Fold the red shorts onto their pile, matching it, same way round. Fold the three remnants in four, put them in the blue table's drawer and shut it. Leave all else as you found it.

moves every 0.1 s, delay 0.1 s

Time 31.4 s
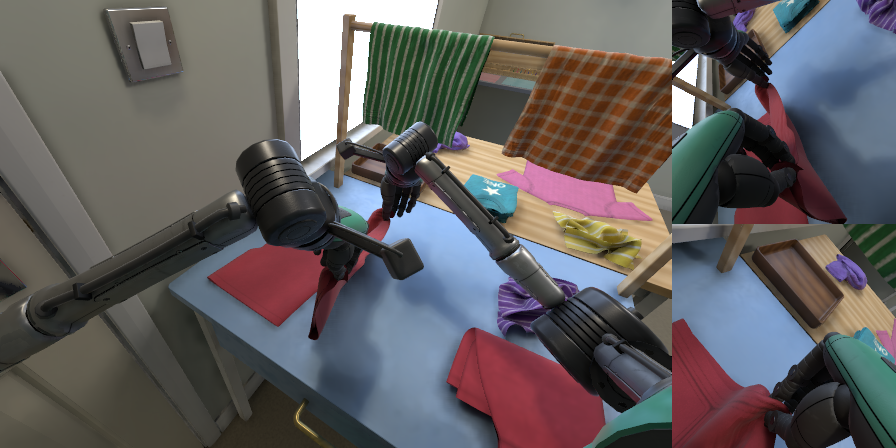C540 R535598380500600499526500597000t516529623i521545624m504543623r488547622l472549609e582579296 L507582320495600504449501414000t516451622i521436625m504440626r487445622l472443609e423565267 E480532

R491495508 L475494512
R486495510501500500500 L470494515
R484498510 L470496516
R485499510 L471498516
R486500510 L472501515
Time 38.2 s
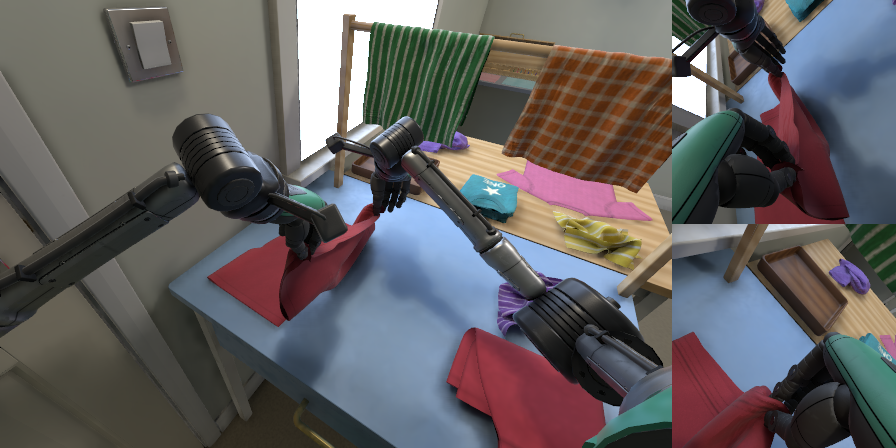C540 R530597383500600500526500597000t516529623i521545624m504543623r488547622l472549609e577578299 L493581328495600504449501414000t516451622i521436625m505439627r487445622l472443609e415564263 E480532

R497504502 L493513502
R498505502 L493513502
R497505502 L493513503
R496505503 L493512503
R496505503 L492511503
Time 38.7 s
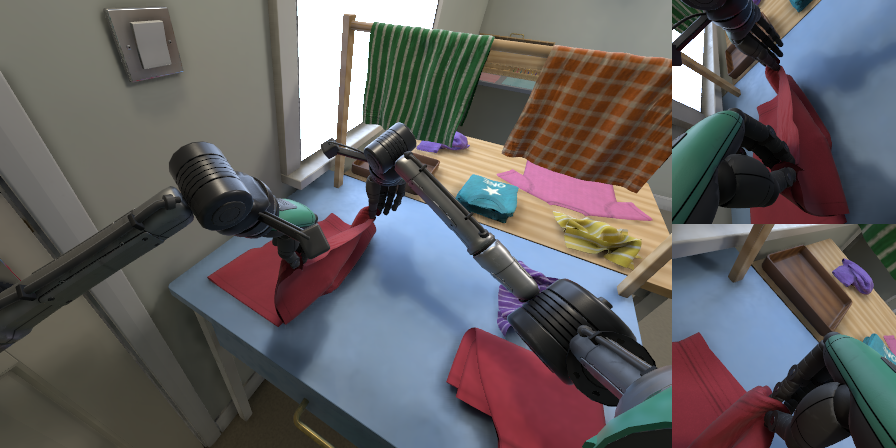C540 R528600384500600500526500597000t516529623i521545624m504543623r488547622l472549609e575579299 L490588329495600504449501414000t516451622i521436625m505439626r487445622l472443609e413567261 E480532

R496505503 L492510504
R495505503 L492510504e495500497
R495504504 L491511504
R494505504 L489510505
R493505504 L489510506
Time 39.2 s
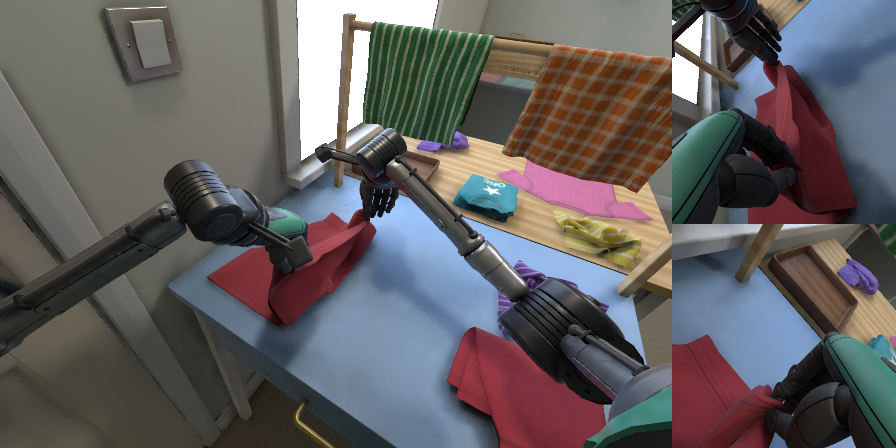C540 R526603386500600500526500597000t516529623i521545624m504543623r488547622l472549609e572579300 L486594331495600504449501414000t516451622i521436625m505439626r487445622l472443609e411568258 E480532

R494505504 L489510505
R496502503 L493506503
R499501501 L497502501
hold
hold
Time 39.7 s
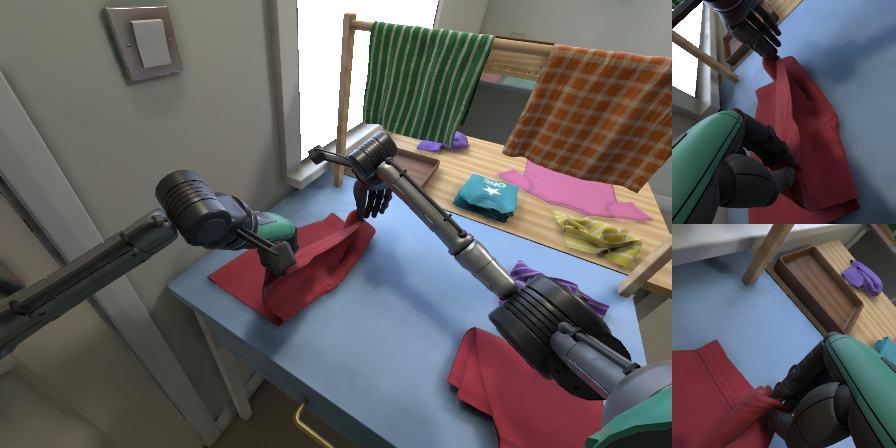C540 R523605387500600500526500597000t516529623i521545624m504543623r488547622l472549609e570579301 L482597334495600504449501414000t516451622i521436625m505439626r487445622l472443609e410569257 E480532

hold
R496501502500500499500 L492505504
R492504505499500498500 L484510508
R490505507499500497500 L480512509
R490505506500500496500 L480512510
